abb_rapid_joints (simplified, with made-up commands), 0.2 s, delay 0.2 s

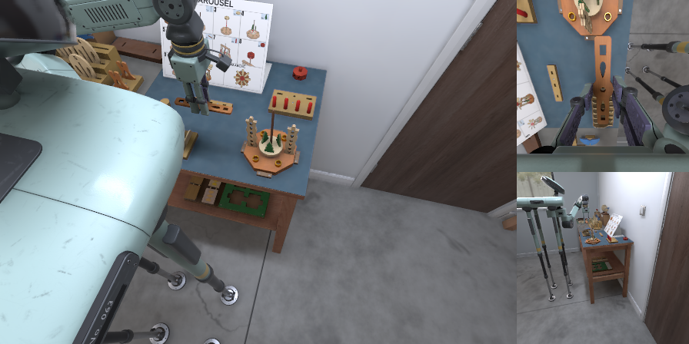R joints -65 118 45 130 39 101 8, 449 -76 1066, 0 0 -100, -100 0 0, 32. Torso joints 610. Base. Camera 11 -328 1541, 50 12 -86, 24 -97 0
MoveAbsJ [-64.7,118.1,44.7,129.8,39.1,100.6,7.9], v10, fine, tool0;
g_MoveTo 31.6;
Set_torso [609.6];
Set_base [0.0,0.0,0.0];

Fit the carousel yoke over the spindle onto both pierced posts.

MoveAbsJ [-46.7,117.6,47.9,126.4,42.2,101.6,-5.8], v400, fine, tool0;
g_MoveTo 23.5;
Set_base [-0.3,-0.2,0.0];
